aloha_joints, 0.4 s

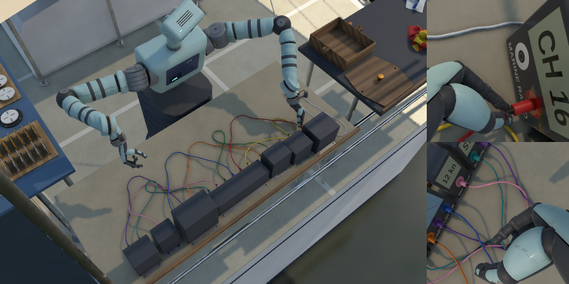R joints 134 130 -109 123 -104 78 -77, 442 -418 221, 56 66 -50, 18 -68 -71, 18, tips 13 18 105, 13 61 105, 5 36 62. L joints 101 79 -110 99 -121 38 -9, 633 316 41, 71 -55 -45, 1 -63 77, 0, tips 10 -32 104, 14 -45 106, 5 -37 53. Torso joints 170. Base. Camera 1297 -641 1628, -45 30 -84, 60 80 -3
[1.771, 1.377, -1.914, 1.735, -2.108, 0.670, -0.153, 0.00, 0.010, -0.032, 0.104, 0.014, -0.045, 0.106, 0.005, -0.037, 0.053, 2.339, 2.276, -1.903, 2.143, -1.816, 1.363, -1.347, 0.22, 0.013, 0.018, 0.105, 0.013, 0.061, 0.105, 0.005, 0.036, 0.062, 0.170, 0.000, 0.000, 0.000]

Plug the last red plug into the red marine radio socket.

[1.766, 1.347, -1.907, 1.692, -2.085, 0.663, -0.171, 0.00, 0.014, -0.041, 0.101, 0.016, -0.034, 0.102, 0.005, -0.037, 0.053, 2.339, 2.268, -1.909, 2.136, -1.814, 1.356, -1.345, 0.22, 0.012, 0.018, 0.105, 0.012, 0.061, 0.105, 0.005, 0.037, 0.062, 0.169, 0.000, 0.000, 0.000]
